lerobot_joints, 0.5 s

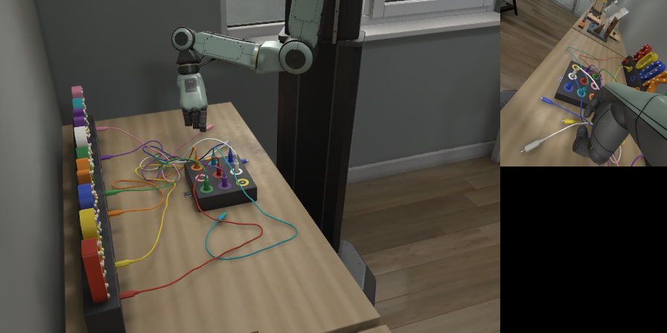R joints 91 0 98 25 -110 -102, 137 -318 118, -20 1 -98, 93 33 -19, 10, tips 22 36 129, 23 77 130, 8 52 90, -14 48 80. Torso joints 827. Base. Camera 1432 187 840, -82 -22 -53, -26 97 -1
{"j1.pos": 90.5, "j2.pos": -0.1, "j3.pos": 98.2, "j4.pos": 24.6, "j5.pos": -109.6, "j6.pos": -102.0, "grip.pos": 9, "thumb_x.pos": 22.4, "thumb_y.pos": 35.8, "thumb_z.pos": 128.5, "index_x.pos": 23.3, "index_y.pos": 77.4, "index_z.pos": 130.4, "middle_x.pos": 8.1, "middle_y.pos": 52.4, "middle_z.pos": 89.8, "ring_x.pos": -13.7, "ring_y.pos": 48.2, "ring_z.pos": 80.0, "t1.pos": 826.5, "forward.pos": 0.0, "left.pos": 0.0, "turn_left.pos": 0.0}

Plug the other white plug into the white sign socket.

{"j1.pos": 88.6, "j2.pos": -5.2, "j3.pos": 108.8, "j4.pos": 12.1, "j5.pos": -110.9, "j6.pos": -117.7, "grip.pos": 9, "thumb_x.pos": 22.3, "thumb_y.pos": 35.0, "thumb_z.pos": 128.6, "index_x.pos": 22.9, "index_y.pos": 77.7, "index_z.pos": 130.3, "middle_x.pos": 8.1, "middle_y.pos": 52.5, "middle_z.pos": 90.0, "ring_x.pos": -13.7, "ring_y.pos": 48.4, "ring_z.pos": 79.4, "t1.pos": 826.5, "forward.pos": 0.0, "left.pos": 0.0, "turn_left.pos": 0.0}
